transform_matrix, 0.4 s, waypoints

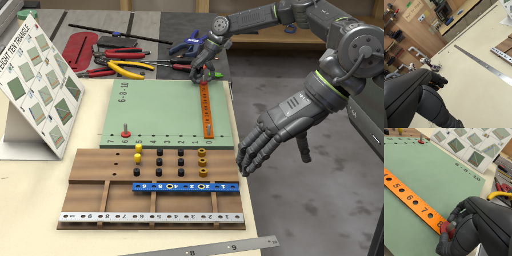R 380 -609 31, -14 25 -96, 99 2 -13, 12, tips 14 22 91, 15 56 92, 5 37 56, -8 35 50, -18 34 46. L 471 318 394, 0 0 -100, -100 0 0, 81, tips 13 10 103, 18 -89 104, 3 -90 105, -11 -90 102, -24 -88 86. Base. Camera 710 879 829, -16 -82 -54, -98 17 3
right matrix: 0.009 0.991 -0.136 0.380 0.968 0.025 0.248 -0.609 0.249 -0.134 -0.959 0.031; gripper: 0.012; thumb: 0.014 0.022 0.091; index: 0.015 0.056 0.092; middle: 0.005 0.037 0.056; ring: -0.008 0.035 0.050; little: -0.018 0.034 0.046
left matrix: 0.000 -1.000 -0.002 0.471 -1.000 0.000 -0.001 0.318 0.001 0.002 -1.000 0.394; gripper: 0.081; thumb: 0.013 0.010 0.103; index: 0.018 -0.089 0.104; middle: 0.003 -0.090 0.105; ring: -0.011 -0.090 0.102; little: -0.024 -0.088 0.086
base: 0.000 0.000 0.000

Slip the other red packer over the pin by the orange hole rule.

right matrix: 0.009 0.991 -0.136 0.379 0.968 0.025 0.249 -0.609 0.250 -0.134 -0.959 0.031; gripper: 0.017; thumb: 0.014 0.019 0.091; index: 0.015 0.059 0.092; middle: 0.005 0.037 0.055; little: -0.017 0.034 0.045
left matrix: 0.000 -1.000 -0.001 0.471 -1.000 0.000 -0.001 0.318 0.001 0.001 -1.000 0.394
